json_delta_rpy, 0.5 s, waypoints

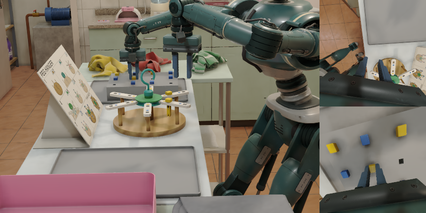R 405 -539 79, -1 -1 -100, -94 35 0, 17. L 441 123 259, 0 0 -100, 80 -60 0, 30. Base. Camera 1038 1613 697, -31 -89 -32, -94 34 -3

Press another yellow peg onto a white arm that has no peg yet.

{"right": {"position": {"x": 0.2, "y": 0.0, "z": 34.6}, "rotation": {"roll": 0.0, "pitch": -0.1, "yaw": 0.0}, "grip": 0.00}, "left": {"position": {"x": 0.0, "y": 0.1, "z": 0.0}, "rotation": {"roll": 0.0, "pitch": 0.0, "yaw": -0.1}}, "base": {"forward": 0.0, "left": 0.2, "turn_left": 0.0}}
